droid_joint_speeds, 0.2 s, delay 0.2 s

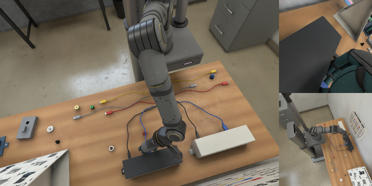R joints 28 62 23 94 97 -56 -38, 479 -169 47, 0 0 -100, -3 -100 0, 12, tips 11 28 104, 17 52 105, 4 53 105. Torso joints 585. Base. Camera 591 -180 769, -49 5 -87, 25 96 -8

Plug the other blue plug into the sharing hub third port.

[0.00, 0.01, 0.00, -0.03, 0.01, -0.01, -0.02, 0.82, -0.005, -0.021, 0.000, 0.001, 0.021, 0.000, 0.000, 0.010, 0.000, 0.000, 0.000, 0.000, 0.00]
